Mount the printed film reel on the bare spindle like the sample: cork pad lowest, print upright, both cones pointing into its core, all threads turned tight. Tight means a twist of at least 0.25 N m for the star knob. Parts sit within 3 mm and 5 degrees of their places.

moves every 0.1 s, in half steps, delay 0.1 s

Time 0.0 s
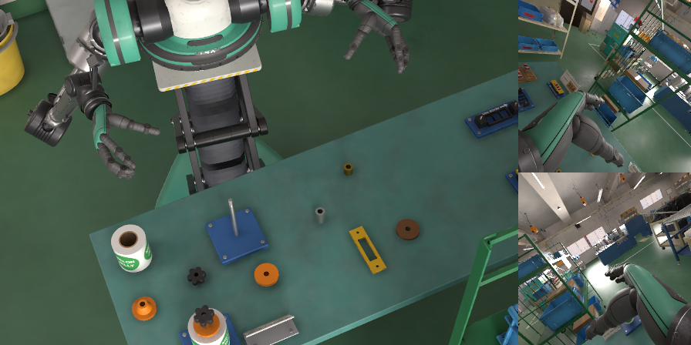C555 R418842509589526462466479408096t515488623i521606624m504606625r487607622l472604602e341905578 L542841560476540412403485520096t515512623i521394624m504394625r487393622l472396602e563884648

hold
Lm500502500
Li498500500m500519499r500511501l500502501
Li496500500m500544485r500542494l502524507
Li495500500m502556462r502564467l506554496
Lm502543456r503553448l507562468
Li498500500m502519467r502525453l504540454
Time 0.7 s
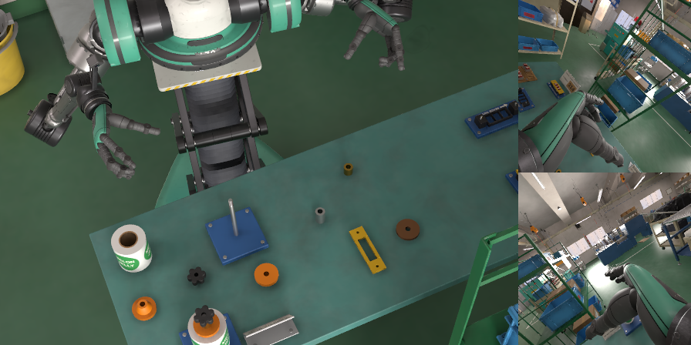C555 R418842509589526462466479408096t515488623i521606624m504606625r487607622l472604602e341905578 L542841560476540412403485520077t515512623i517395624m505446601r488448605l476435606e563884648

Lm501505486
Lm500501493r500500492l500500485
Li499501500m500500495r500500497l501500494
L507512493502502499500t500494501i499506501l501500496
L509516492503502498500t500489501i500511501
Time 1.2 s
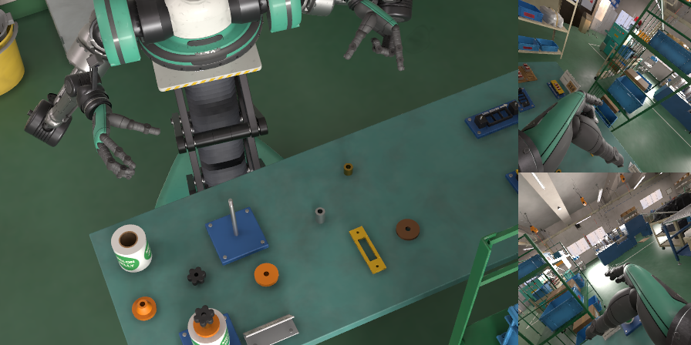C555 R418842509589526462466479408096t515488623i521606624m504606625r487607622l472604602e341905578 L542841560476541412403485520071t515512623i515396624m506456575r490460567l478461562e563884648

L504510495t500488501i500514501
Lt500487500i500513500
Lt500494501i500506501r500500499
Lt500479500i501520500m500500498r500500497l500500498
Lt500496500i500502500m500500501r501500500l501500500
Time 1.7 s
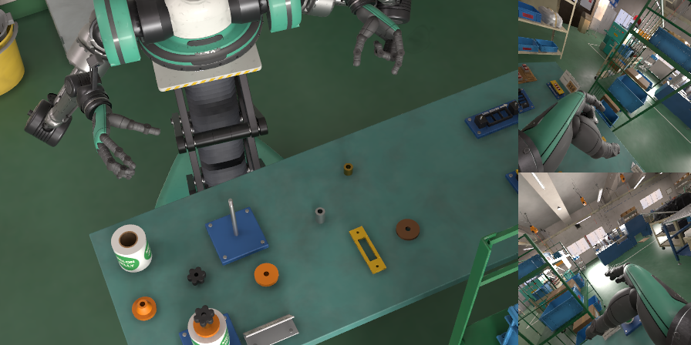C555 R418842509589526462466479408096t515488623i521606624m504606625r487607622l472604602e341905578 L543843559475542413403485520047t515496625i515413626m506456574r490460566l479461560e562886649

L512510482502500499500t501487499i501512499m500500499r500500499l500500499
L528526456503502498500t500504499i500493499m500500501r500500501l500500501
L539540437507504496500t500505500i500494500
L547546427508504494500t499507500r500500501
L549554426508502494500
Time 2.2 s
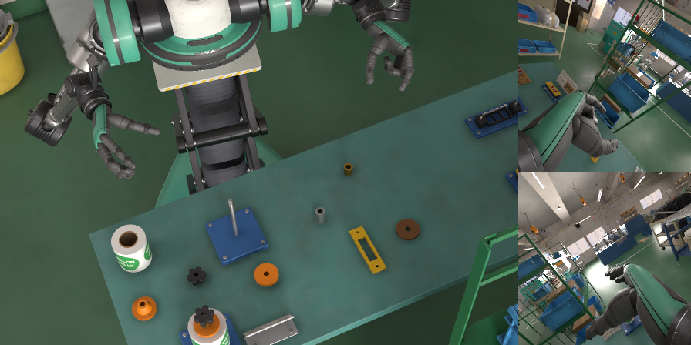C555 R418842509589526462466479408096t515488623i521606624m504606625r487607622l472604602e341905578 L549850549474546415403487522039t515490624i516416625m506456574r490460566l478461559e562886649

L545564431508504494500
L539576444509504492500e500496507
L534588458509504492500e496506508
L527596472510504493500e491522511
L520600484512506492500e487532513
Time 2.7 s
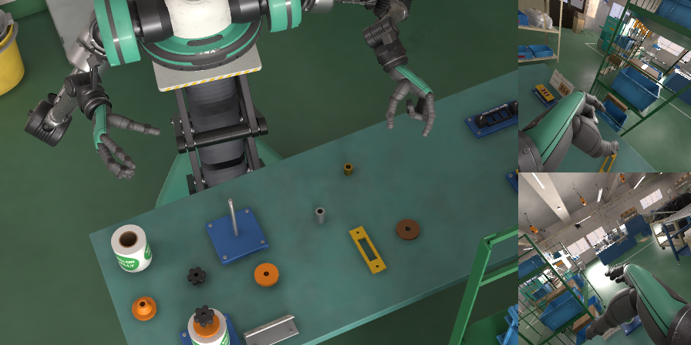C555 R418842509589526462466479408096t515488623i521606624m504606625r487607622l472604602e341905578 L560870533474555421404491525042t515492624i515414626m506456574r490460566l478461559e563884651

L517602489510506490500e484534516
L514604493512504492500e486528515
L515602494512504492500e488522515
L515602494512504492500e489520512
L514602493510504493500e491516508
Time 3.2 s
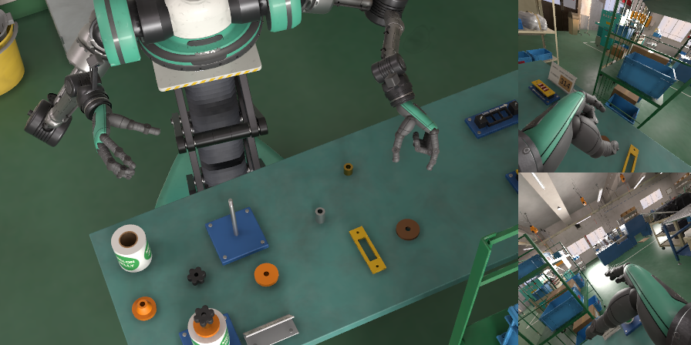C555 R418843509589526462466479408096t515488623i521606624m504606625r487607622l472604602e341905578 L564899531475565428405495529042t515492624i515414626m506456574r490460566l478461560e559892654

L514602493509506492500e492512503
L514600495510506490500e493514497
L514594495510504493500e493518493
L511582495508502494500e493518490
L509562496507502496500e493514490
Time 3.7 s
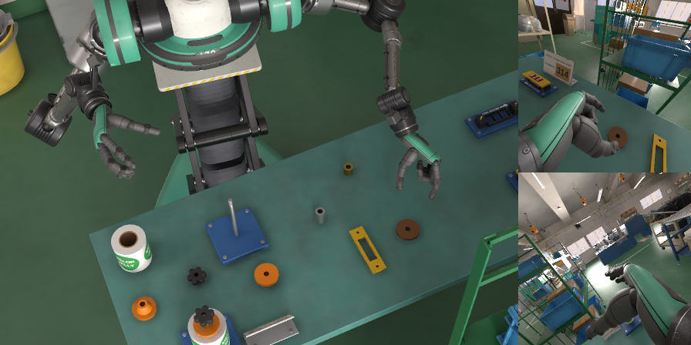C555 R418843509589526462466479408096t515488623i521606624m504606625r487607622l472604602e341905578 L568927530476573436406498534042t515492624i515414626m506456574r490460566l478461560e557896655

L506536498505502497500
hold
L500500500
hold
hold
L494510487
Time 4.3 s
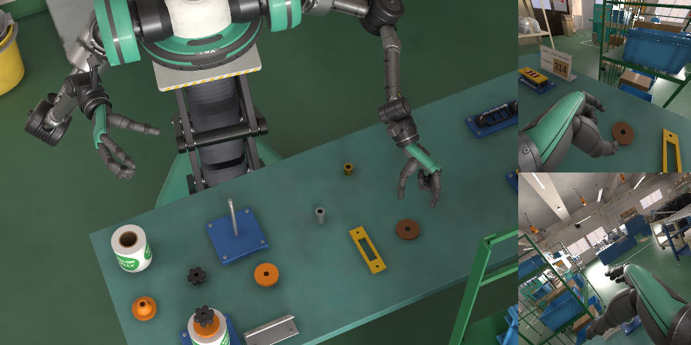C555 R418842509589526462466479408096t515488623i521606624m504606625r487607622l472604602e341905578 L569933529477575438406500535042t515492624i515414626m506456574r490460566l478461560e556898653

L483528468
L479536459
L481536462
L485534471
L488534479
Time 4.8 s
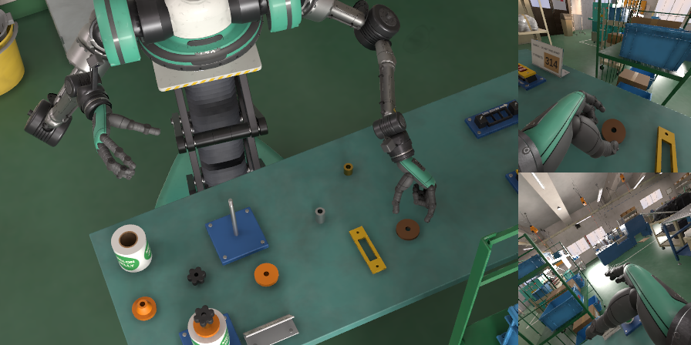C555 R418843509589526462466479408096t515488623i521606624m504606625r487607622l472604602e341905578 L565940522477575438406499535042t515492624i515414626m506456574r490460566l478461560e552905646

L494524487
L498510494
hold
L500498500
hold
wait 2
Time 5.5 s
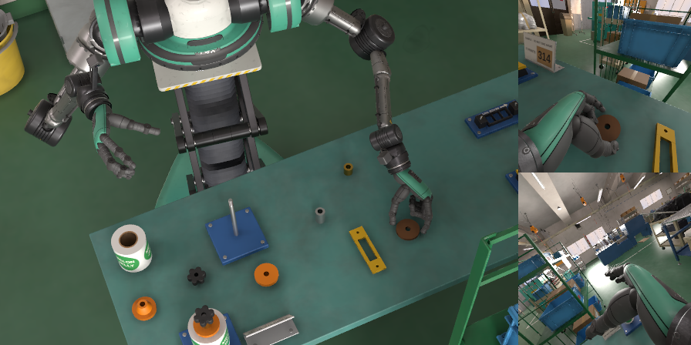C555 R418842509589526462466479408096t515488623i521606624m504606625r487607622l472604602e341905578 L563945518477575438406500535042t515492624i515414626m506456574r490460566l478461560e549909642

L500504500
L500506500
L498508501
L498508501
L500508500
L500508500
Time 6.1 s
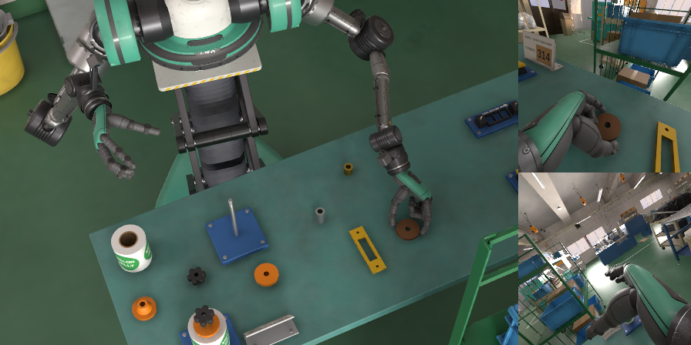C555 R418842509589526462466479408096t515488623i521606624m504606625r487607622l472604602e341905578 L563947518477575438406500535042t515492624i515414626m506456574r490460566l478461560e549910642

L500508500
L500500500
Li499500500
hold
hold
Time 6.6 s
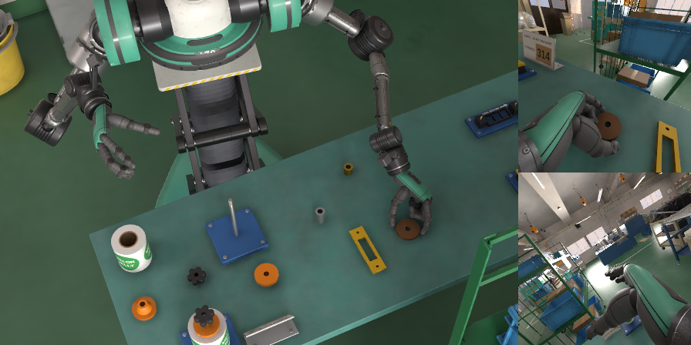C555 R418842509589526462466479408096t515488623i521606624m504606625r487607622l472604602e341905578 L563947518477575438406500535042t516492624i515414626m506456574r490460566l478461560e549910642

Lt499500500
hold
Lt499499500
Lt500495500i500504500
L501502502
L501504502
L500504500t500496500i500504500
Li500504500
hold
L500506500t499496500i500504500
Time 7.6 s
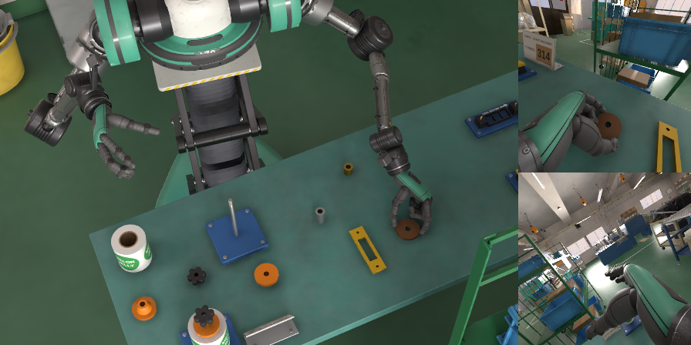C555 R418842509589526462466479408096t515488623i521606624m504606625r487607622l472604602e341905578 L563947518477575438406500535035t516487624i515418626m506456574r490460566l478461560e549910642

hold
Li499504500
Lt498498500i499503500
L499504498t499494499i500507499m500500497r500499498l501500498
L497498499r500500497
L498486501t499494499i500507499m500500497l501500497
L497464499t499493500i500507500m500500497r500500497
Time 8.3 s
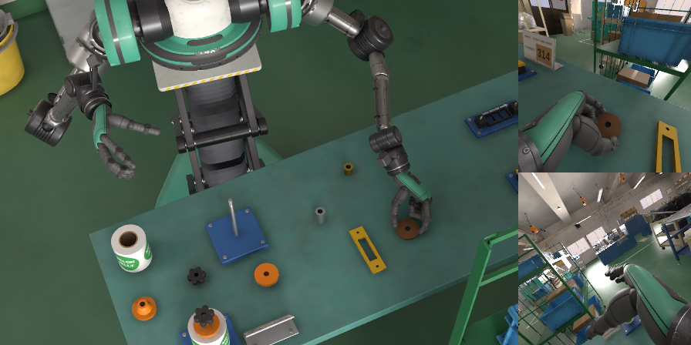C555 R418843509589526462466479408096t515488623i521606624m504606625r487607622l472604602e341905578 L563947518477575438406500535032t516485624i515420625m506456571r490460564l479461558e549910642

L492444498500502500500m500500497r500500497l500500497
L465440502500510500500
L432446503500520500500t501493499m500500497r500500497l500499498
L413452504500526500500e515480504
L407456502500528500500e514482500
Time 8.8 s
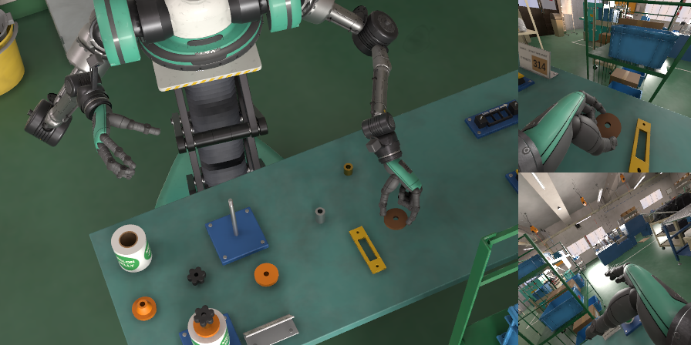C555 R418842509589526462466479408096t515488623i521606624m504606625r487607622l472604602e341905578 L553934519471575441410500544032t515485625i515420626m506456567r490460560l479460554e551907643

L405456502500528500500m500500499r500499499l500499499e510486493
L405456502500528500500e505492489
L405456502498528501500e503494483
L403456503501528502500r499499499e501498477
L402456501500528500500e499502470
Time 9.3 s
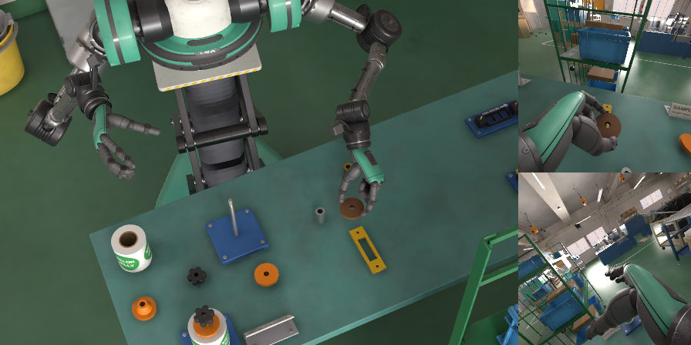C555 R418842509589526462466479408096t515488623i521606624m504606625r487607622l472604602e341905578 L526922520457575450424500565032t516485624i515420626m506456566r490459559l478459553e554904641

L402456501500528500500e495504465
L405456502501526502500e492506460
L405454502498526501500
L403456503498528501500
L403456503500528500500
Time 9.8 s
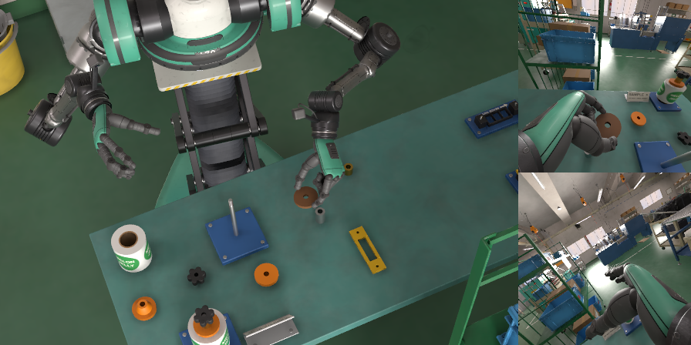C555 R418842509589526462466479408096t515488623i521606624m504606625r487607622l472604602e341905578 L499910521446575462443500582032t516485624i515420626m506456566r490459558l478459553e552905631

L406458501500526500500
L411460500501526502500
L426466502501522502500
L445474501500516500500
L470486501
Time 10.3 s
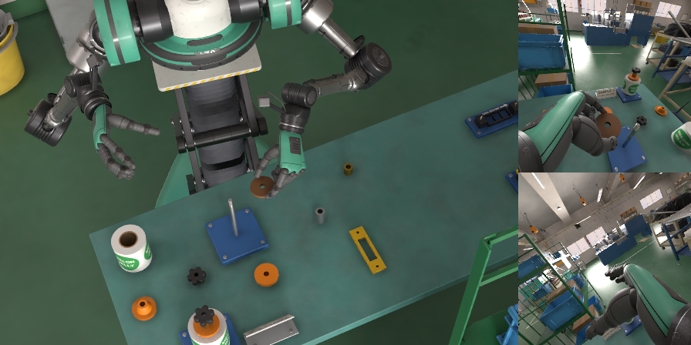C555 R418843509589526462466479408096t515488623i521606624m504606625r487607622l472604602e341905578 L476900522439575476463500593032t516485624i515420626m506456566r490459558l478459553e545907615

L490494500498504501500
L500498500
hold
L498500501
L478504493
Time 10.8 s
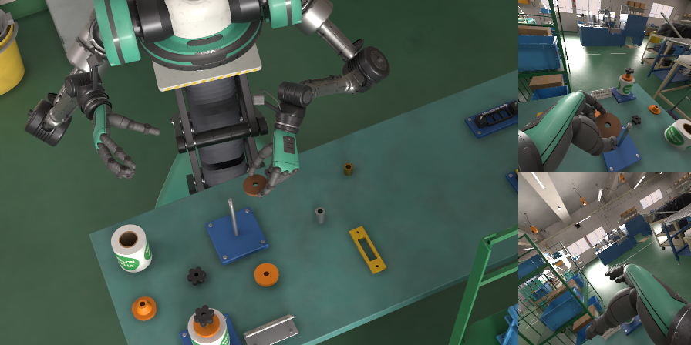C555 R418842509589526462466479408096t515488623i521606624m504606625r487607622l472604602e341905578 L473898522438575477466500594032t516485624i515420626m506456566r490459558l478459553e543907612

L454508483
L445508479
L449510482
L459512486
L469514490e483502482
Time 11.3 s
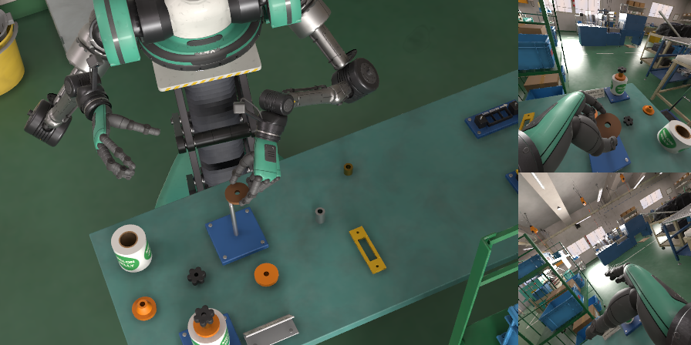C555 R418843509589526462466479408096t515488623i521606624m504606625r487607622l472604602e341905578 L462901518438575477466500594031t516485624i515420626m506456566r490459558l478459553e536909605

L481510494
hold
hold
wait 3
L500502500
L501508502
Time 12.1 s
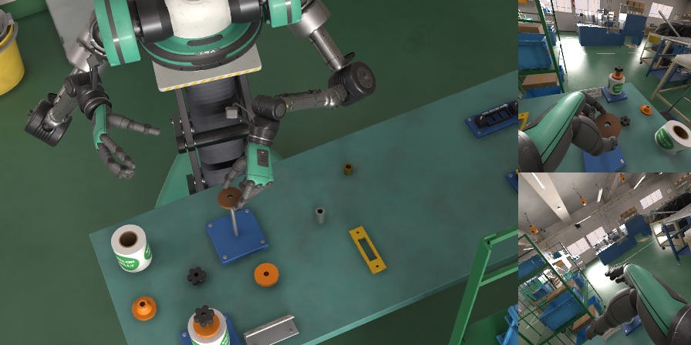C555 R418842509589526462466479408096t515488623i521606624m504606625r487607622l472604602e341905578 L458902517438575477466500594031t516485624i515420626m506456566r490459558l478459553e534910603

L503510501
L500510500
L500510500
L500510500
L500510500
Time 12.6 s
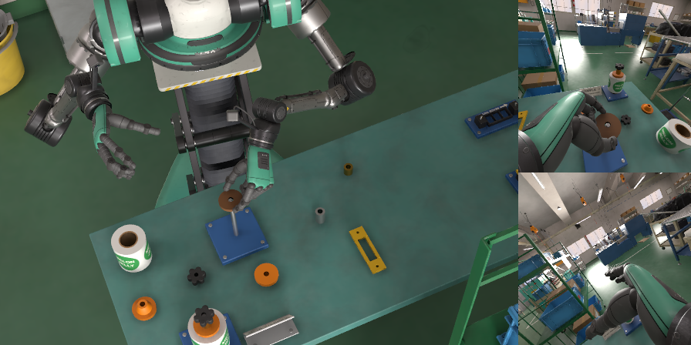C555 R418842509589526462466479408096t515488623i521606624m504606625r487607622l472604602e341905578 L458905517438575477466500594032t516485624i515420626m506456566r490459558l478459553e534910604

L500510500
L501510502
L501510502
L498508501
L500510500
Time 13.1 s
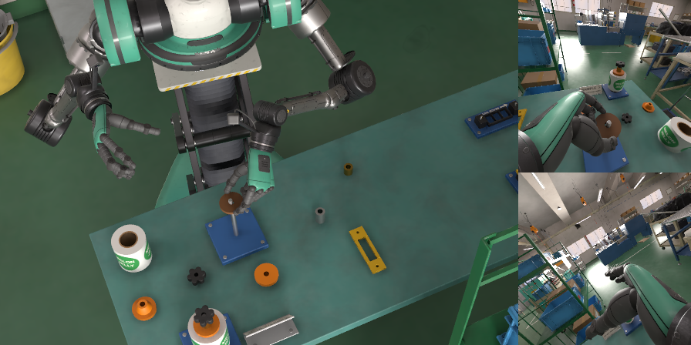C555 R418842509589526462466479408096t515488623i521606624m504606625r487607622l472604602e341905578 L459908517438575477466500594032t516485624i515420626m506456566r490459558l478459553e534911606

L500510500t502493499r500499500
L500510500
L500506500
hold
L500500500
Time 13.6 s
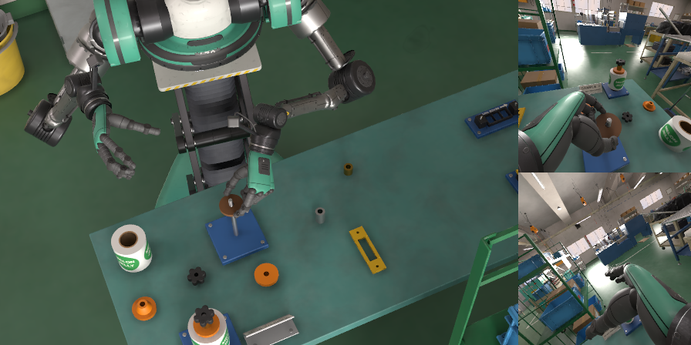C555 R418842509589526462466479408096t515488623i521606624m504606625r487607622l472604602e341905578 L458910517438575477466500594032t517485624i515420626m506456566r490458558l478459553e534912607

Lt499493500
hold
L500512500
L500528500
L501546502
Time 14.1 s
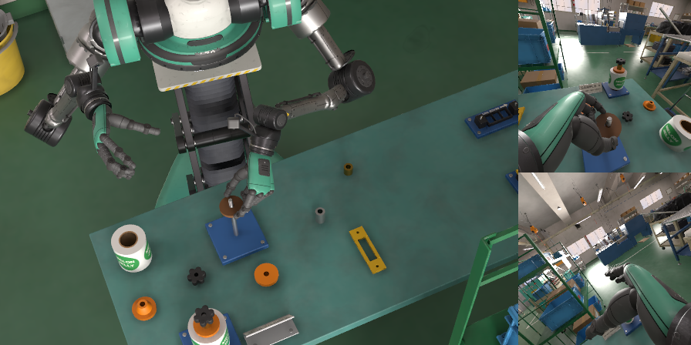C555 R418842509589526462466479408096t515488623i521606624m504606625r487607622l472604602e341905578 L458912517438575477466500594032t516485625i515420626m506456566r490458558l478459553e534913607

L501558502
L500564500500498500500
L500566500e499512523
L500566500
L500564500
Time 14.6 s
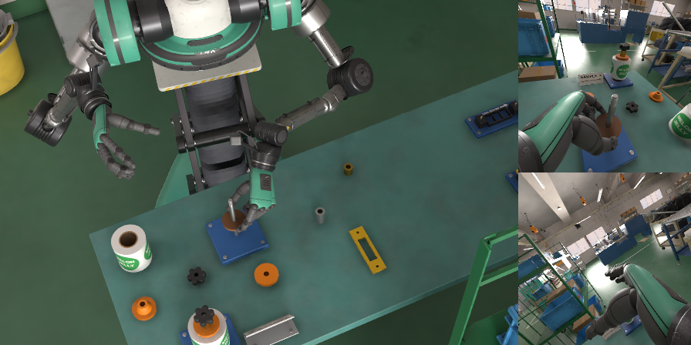C555 R418842509589526462466479408096t515488623i521606624m504606625r487607622l472604602e341905578 L458929517438575477465500594032t516485625i515420626m506456566r490458558l478459553e533917614

L500560500
L500550500
L500538500
L501528502
L501516502
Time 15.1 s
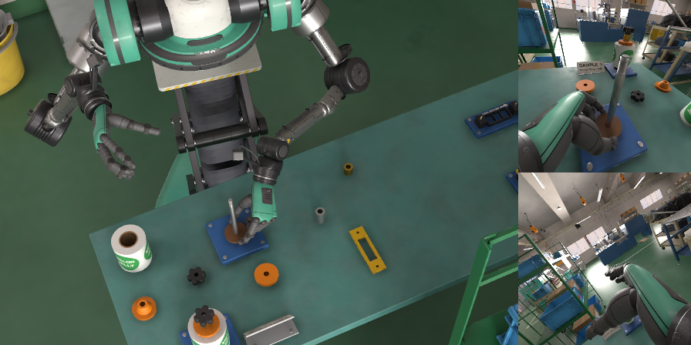C555 R418842509589526462466479408096t515488623i521606624m504606625r487607622l472604602e341905578 L458943517438575477465500594032t516485625i515420626m506456566r490458558l478459553e532920618

L501508502502500499500
hold
L500506500
Lt498494499i500505499
Lt499498500i500502500
L500504500t500501500i500499500
Li500499500
L500502500t500502500i500498500
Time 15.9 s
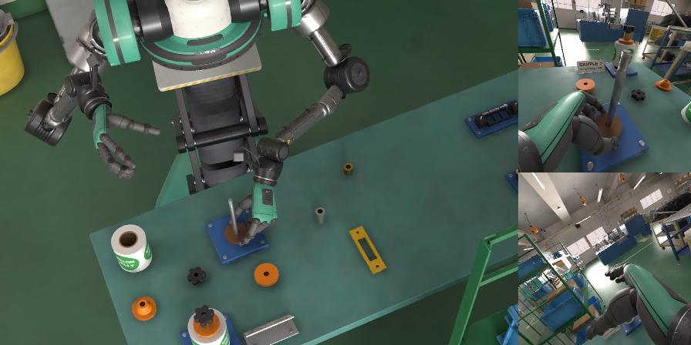C555 R418842509589526462466479408096t515488623i521606624m504606625r487607622l472604602e341905578 L458943517438575477465500594034t518487625i516420626m506456566r490458558l478459553e532920619

Lt500502500i500497500
Lt500505500i500494500
Lt498506500i499493500m500500504r500502503l500501502
Lt497506500i498493500m500500506r500501505l501502503
Lt496505499m500500506r500500504l500501502
L508496504t496503499m500500505r500500505l501501505
L520492508t498498500i500502500
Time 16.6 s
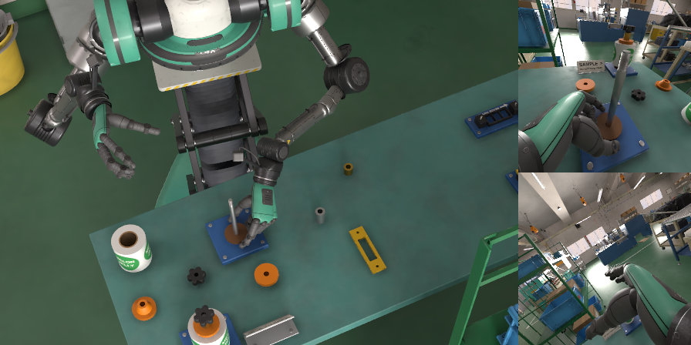C555 R418842509589526462466479408096t515488623i521606624m504606625r487607622l472604602e341905578 L458943517438575477465500594044t517493625i515412626m506456571r490459562l478461556e532920619

L535478512t500492500i501507500m500500499r500501500l501500501
L547462516m500500497r500500497l501500497
L560452510500498500500t501501500i500499500m500500501r500500501l500500501e549466515
L572450495498494501500t500504500i499497500r500500502l500500502e547462509
L572456471499488503500r500500502l500500502e530472499
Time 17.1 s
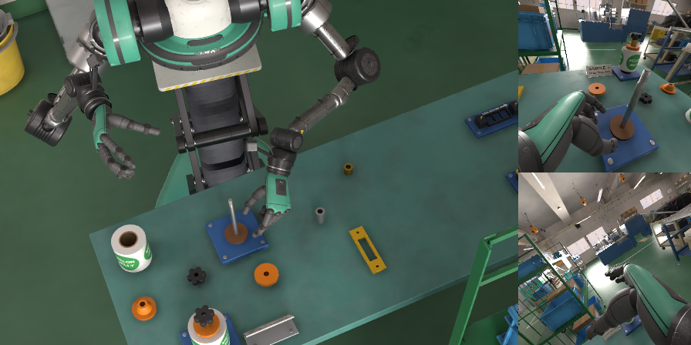C555 R418842509589526462467479408096t515488623i521606624m504606625r487607622l472604602e341905578 L469936520438575476464500593036t515488624i516417626m506456572r490459563l479461557e540915622

L568466447498482504500r500500501l500500501e509484484
L565472436498480504500
L564474435499480503500
L564476435499480503500
L563476433497480502500
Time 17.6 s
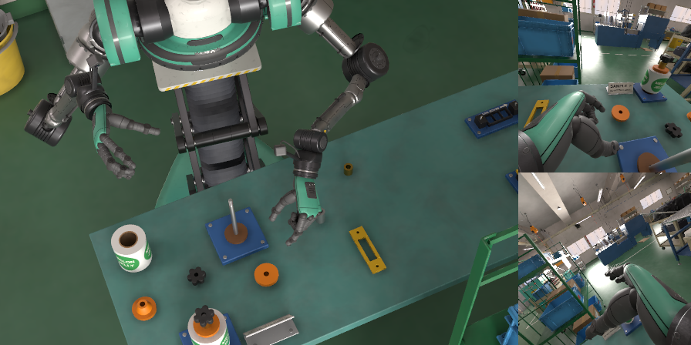C555 R418842509589526462466479408096t515488623i521606624m504606625r487607622l472604602e341905578 L488927506440573466450500587042t515492624i515414626m506456574r490460566l478461560e543910618

L561476437497480502500
L556476443497480502500
L545480452498484501500
L534486465498488501500
L521492481
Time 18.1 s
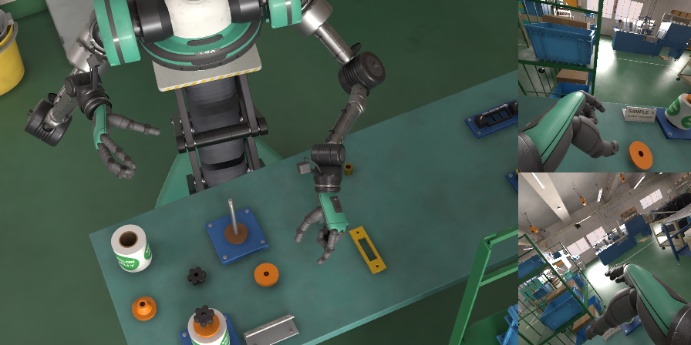C555 R418842509589526462466479408096t515488623i521606624m504606625r487607622l472604602e341905578 L503921489445571455436500577042t515492624i515414626m506456574r490460566l478461560e540908609

hold
L500498500
hold
hold
L500500500 B498495504
B494486513
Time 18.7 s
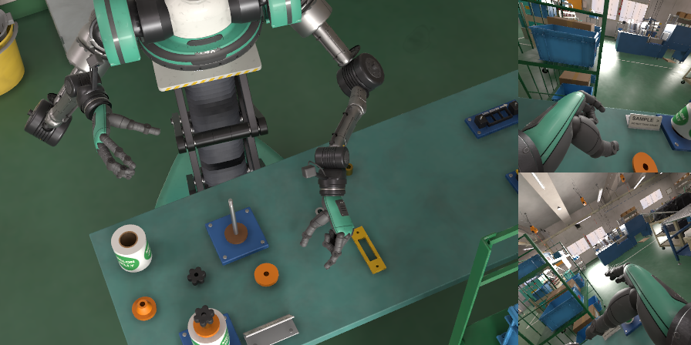C555 R418842509589526462466479408096t515488623i521606624m504606625r487607622l472604602e341905578 L506920486447571453434500575042t515492624i515414626m506456574r490460566l478461560e539907607

B490475523
B487467530
B485462534
B485461535
B486464532
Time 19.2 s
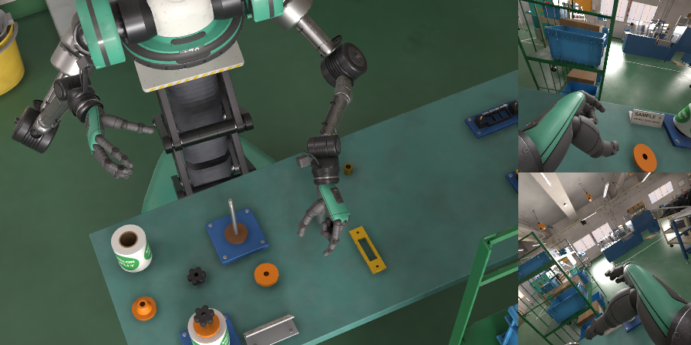C555 R415842510592526470475479406096t515488623i521606624m504606625r487607622l472604602e332905572 L504920495451571449428500569042t515492624i515414626m506456574r490460566l478461560e527907618

B488471527
B492480518
B497491508
hold
hold
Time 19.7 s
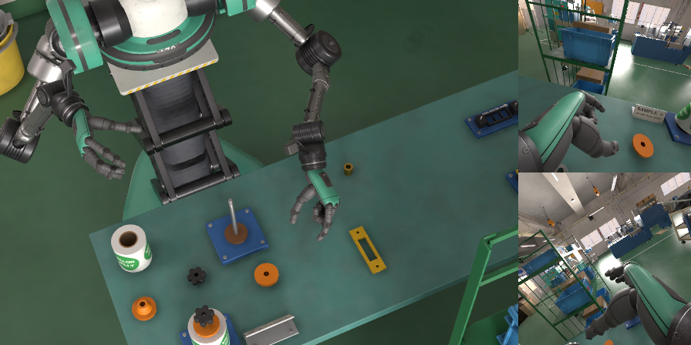C555 R410842510594526477483479404096t515488623i521606624m504606625r487607622l472604602e324905565 L501919503456571445422501563042t515492624i515414626m506456574r490460566l478461560e514907628

hold
hold
hold
hold
hold
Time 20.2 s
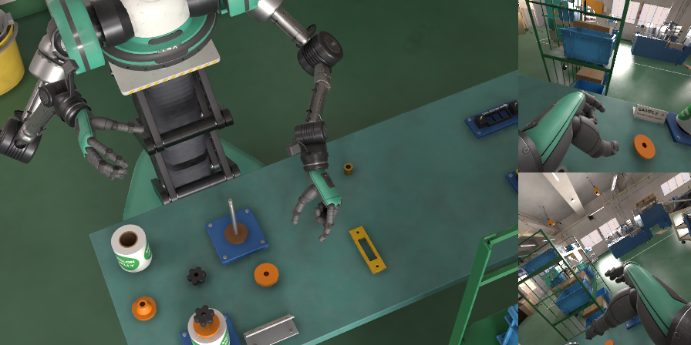C555 R411842510594526477483479404096t515488623i521606624m504606625r487607622l472604602e324905565 L502920503455571445422500563042t515492624i515414626m506456574r490460566l478461560e514907628

hold
hold
hold
Ri499500500m500495500r500499500
Ri497500500m500471496r500482501l500495503
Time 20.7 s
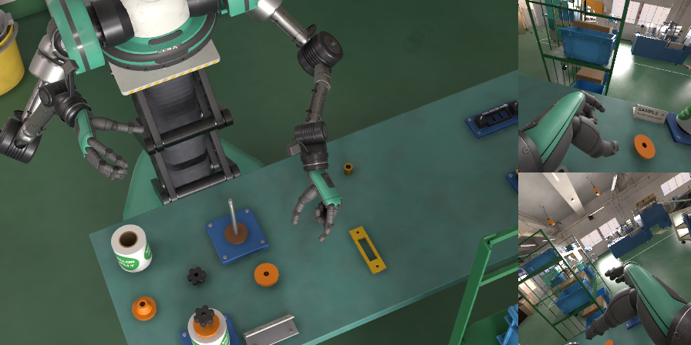C555 R412842510594526477483479404096t515488623i521606624m504606625r487607622l472604602e324905565 L502920503455571445422500563042t515492624i515414626m506456574r490460566l478461560e514907628

Ri495500500m501446477r501452490l503467506
Ri495500500m502446460r502437461l507440489
Rm502467455r502454449l507441460
Rm501488470r501481456l502468454
Rm500499488l501493468
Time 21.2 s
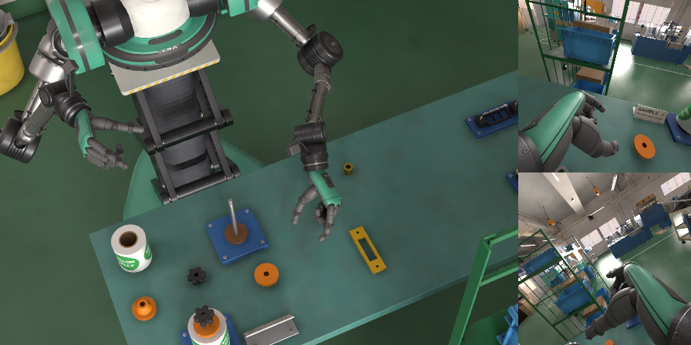C555 R412842510594526477483479404072t515488623i516605624m506546588r489542588l478546593e324905565 L502920503455571445422500563042t515492624i515414626m506456574r490460566l478461560e514907628

Rm500499496r501500493l501501491
Rl501500498
Rr500500499l501500498
Rr500500499
hold
R501500502502498499500
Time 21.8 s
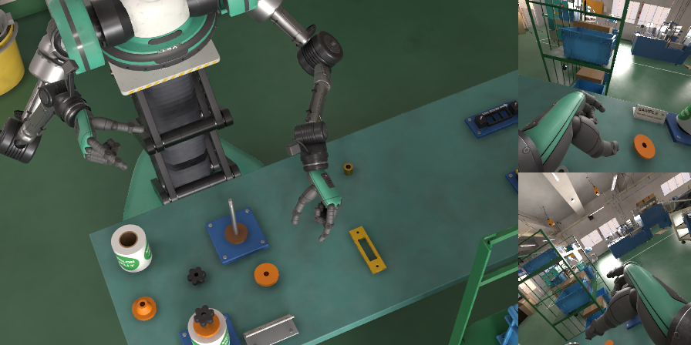C555 R412842510594526477483479404071t515488623i515605624m506543575r490540567l479539561e324905565 L502920503455571445422500563042t515492624i515414626m506456574r490460566l478461560e514907628

R505498504504496495500l500501499
R509496506506494491500e497498499
R514496510511488488500e494496499
R518494512515484483500e496496501
R520490515519480478500e497496499
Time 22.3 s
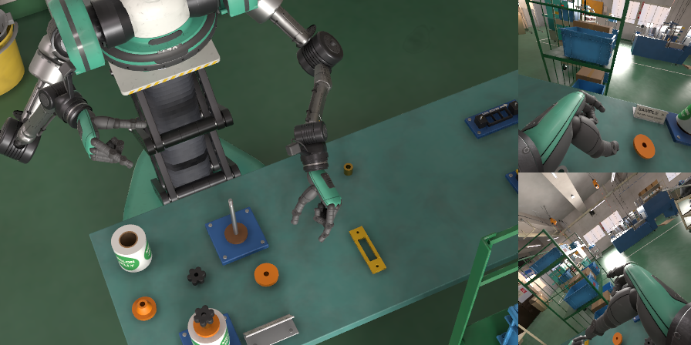C555 R414842512597520486488487402071t515488623i515605624m506543575r490540566l479539560e324905565 L502920503455571445422500563042t515492624i515414626m506456574r490460566l478461560e514908628

R522488519525478473500e496496501
R521484520530474470500e496496501
R519478521534472465500e496496501
R516474520541470460500e494496502
R511468519548468457500e493494500
